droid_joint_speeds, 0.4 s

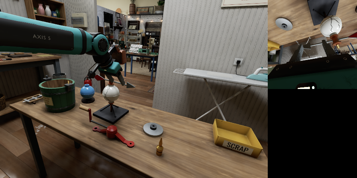R joints -16 -20 116 0 48 0, 561 141 264, 57 16 -81, -27 96 0, 65. Camera 206 -389 471, 62 69 -36, 76 -65 5

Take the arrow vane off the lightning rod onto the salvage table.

[-0.30, -0.03, 0.00, 0.00, -0.32, 0.00, 0.41]
